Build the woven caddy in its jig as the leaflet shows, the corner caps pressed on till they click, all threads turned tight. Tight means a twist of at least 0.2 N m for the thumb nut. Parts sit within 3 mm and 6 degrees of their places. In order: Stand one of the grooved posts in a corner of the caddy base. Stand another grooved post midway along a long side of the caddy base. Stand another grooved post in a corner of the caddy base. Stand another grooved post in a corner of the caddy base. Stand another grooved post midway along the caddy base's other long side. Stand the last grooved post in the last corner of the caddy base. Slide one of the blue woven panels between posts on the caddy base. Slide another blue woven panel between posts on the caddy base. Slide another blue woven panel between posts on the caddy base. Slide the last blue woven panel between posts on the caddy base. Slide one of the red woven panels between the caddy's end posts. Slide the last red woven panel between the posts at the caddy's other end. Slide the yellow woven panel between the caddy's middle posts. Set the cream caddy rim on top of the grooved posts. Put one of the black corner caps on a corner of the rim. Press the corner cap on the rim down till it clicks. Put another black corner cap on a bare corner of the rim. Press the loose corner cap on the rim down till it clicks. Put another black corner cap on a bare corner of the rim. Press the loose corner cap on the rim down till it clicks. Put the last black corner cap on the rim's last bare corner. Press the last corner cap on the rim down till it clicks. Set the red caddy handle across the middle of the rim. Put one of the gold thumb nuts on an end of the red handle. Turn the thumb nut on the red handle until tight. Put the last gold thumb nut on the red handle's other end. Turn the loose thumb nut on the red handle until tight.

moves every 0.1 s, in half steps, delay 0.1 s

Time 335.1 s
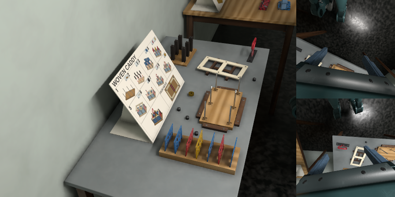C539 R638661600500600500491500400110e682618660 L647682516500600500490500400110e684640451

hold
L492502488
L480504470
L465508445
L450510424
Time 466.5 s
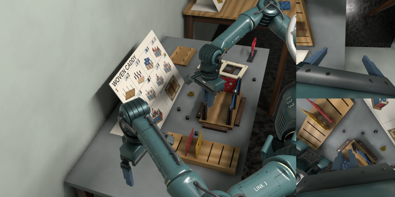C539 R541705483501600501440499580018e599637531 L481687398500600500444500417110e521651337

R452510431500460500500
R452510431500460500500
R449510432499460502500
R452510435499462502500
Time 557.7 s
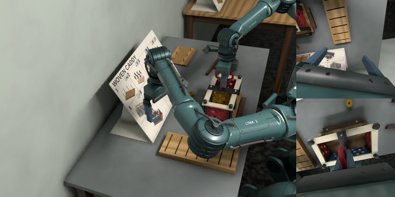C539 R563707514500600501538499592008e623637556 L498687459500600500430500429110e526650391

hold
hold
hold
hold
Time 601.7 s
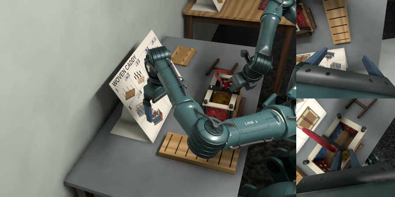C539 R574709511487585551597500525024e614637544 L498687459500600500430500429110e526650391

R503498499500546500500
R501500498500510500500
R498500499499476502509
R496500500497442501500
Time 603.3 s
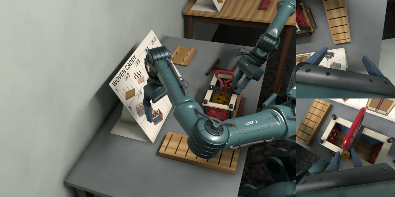C539 R573709509453585478457500591033e649645575 L498687459500600500430500429110e526650391

R500500496501436503500e506532511
R502500496499454502500
R503500499500474500500
hold
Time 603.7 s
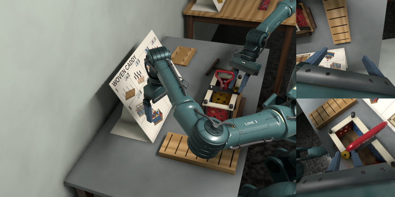C539 R573709509464585462427500569033e650649577 L498687459500600500430500429110e526651391

hold
hold
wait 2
R500502500
hold
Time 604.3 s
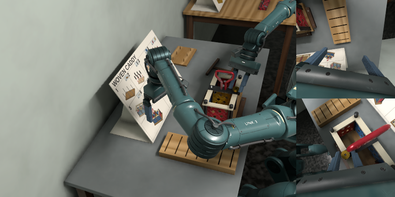C539 R573709509466585461424500565033e650650577 L498687459500600500430500429110e526651391

R500502500
hold
hold
R500500500500516500500
R499500502500534500490
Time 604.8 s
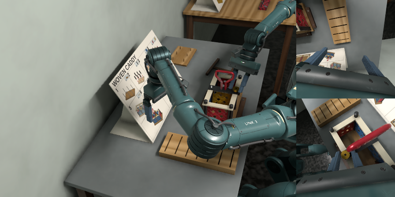C539 R573710509465585461425500566033e649650577 L498687459500600500430500429110e526651391

R499500502500552500500
R499500502500566500500
R498500504500578500500e476468481
R498500504498582499500
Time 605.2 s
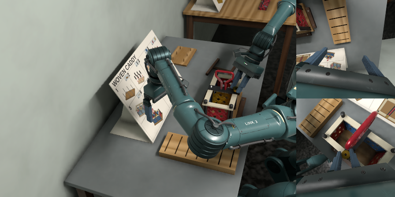C539 R573710509451585482463499593024e647642574 L498687459500600500430500429110e526650391

R498500504498586499500
R500500504498594499500e430470450
R500500504498604499500
R502500505498608499500e414474423
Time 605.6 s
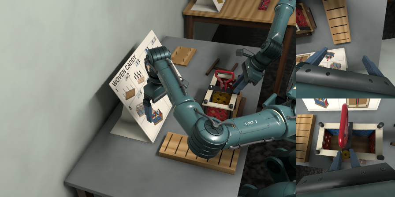C539 R573710510449585510519500598024e638638568 L498687459500600500430500429110e526650391

R502500505500610500500
R503498503500610500500
R505498504500608500500
R506498502497602501500e453506442
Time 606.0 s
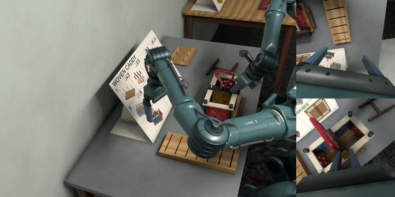C539 R573710511475585546587500549024e618635549 L498687459500600500430500429110e526650391

R504498500500594500500
R504498500500572500500
R503498499500548500500
R502498501499524502500
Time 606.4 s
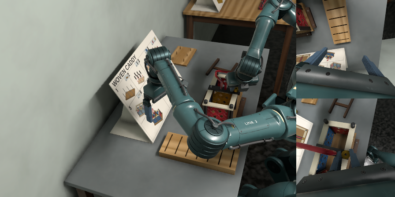C539 R574710511500585553600500501024e613636542 L497687459500600500430500429110e526650391

R500498500
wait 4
R500496500
hold
hold
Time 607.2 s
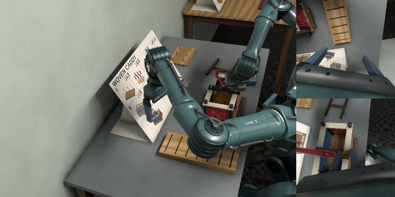C539 R574709511503585552600500495024e612637541 L498687459500600500430500429110e526650391

hold
R498498499500486500509
R498498499500468500500
R496498500500442500500
R496500498500420500500
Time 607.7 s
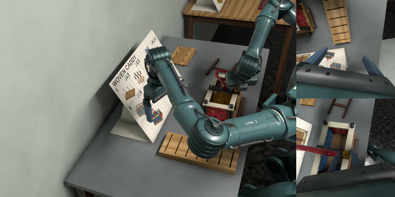C539 R574709511495585552600500510033e615636544 L498687459500600500430500429110e526650391

R496500498500404500500
R496500498500396500500
R495502496500392500500e567502573
R495502496500392500500
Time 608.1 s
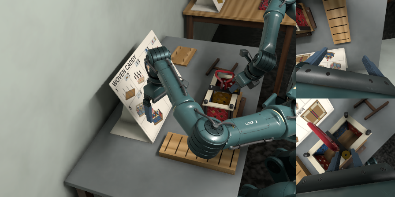C539 R573709511467585540577500564033e622635552 L498687459500600500430500429110e526650391

R498500495500392500500e586518579
R500500496500394500500
R500500496500402500500e578516551
R500502496500412500500e563510536
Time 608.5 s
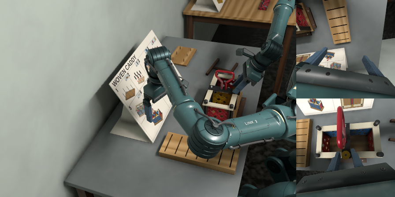C539 R573709510448586501502500600033e642639570 L498687459500600500430500429110e526650391

R498498495499418502500
R500500496499420502500
R502500496501424503500
R502500496502436501500e507550518
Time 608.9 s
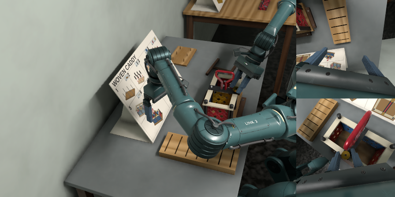C539 R573709509454585475453501588033e649643575 L498687459500600500430500429110e526650391

R502500496500452500467
R501500498500482500500
R499500502502514501500
R498500504502542501500
